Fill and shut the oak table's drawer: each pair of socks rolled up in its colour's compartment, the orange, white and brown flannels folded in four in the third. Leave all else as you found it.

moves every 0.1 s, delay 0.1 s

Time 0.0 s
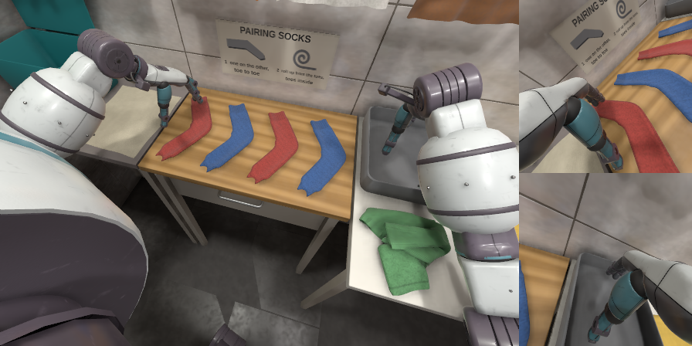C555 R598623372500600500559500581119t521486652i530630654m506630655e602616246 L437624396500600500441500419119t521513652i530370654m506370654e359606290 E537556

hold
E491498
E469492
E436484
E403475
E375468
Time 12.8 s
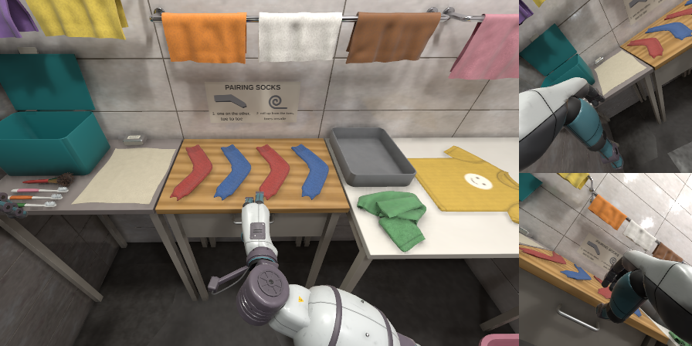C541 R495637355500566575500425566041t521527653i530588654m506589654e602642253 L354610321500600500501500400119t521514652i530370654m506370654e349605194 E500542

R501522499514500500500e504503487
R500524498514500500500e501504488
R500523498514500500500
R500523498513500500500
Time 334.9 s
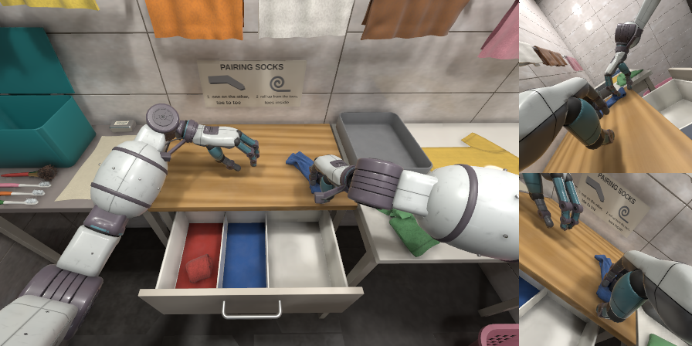C547 R543634358499599511488489599039t521528653i530588655m506588654e651576274 L488627376550587500413550499036t521470653i530414654m506414654e401627281 E500548

R499503505493502499500
hold
R501501500
R501501499m500502501
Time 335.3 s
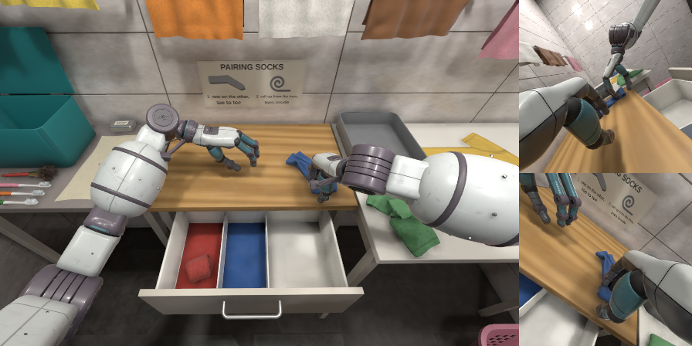C547 R543635359500600505489495599042t521527653i530589655m506589654e650576276 L488627376550587500413550499036t521470653i530414654m506414654e401627281 E500548

hold
hold
hold
R500502500
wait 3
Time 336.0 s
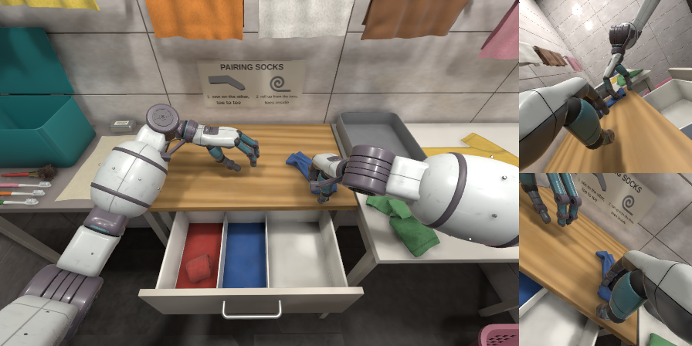C547 R543635359500600505489495599042t521527653i530590655m506589654e650576276 L488627376550587500414550499036t521470653i530414654m506414654e401627281 E500548

hold
R501502500500500501500
R501502499
R500502498
R500502497m500501501
R500502495
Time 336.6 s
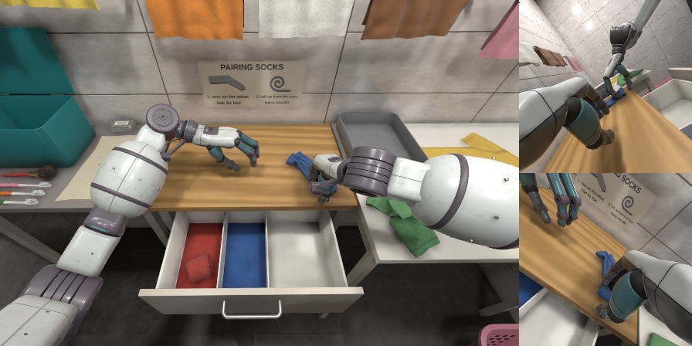C547 R543635358499600506489494599043t521527653i530590655m506590654e650576275 L488627376550586500414550499036t521470653i530414654m506414654e401627281 E500548

R500502492500502500500
R499502489
R498502488500502501500m500499500
R498502488502503501500m500498500
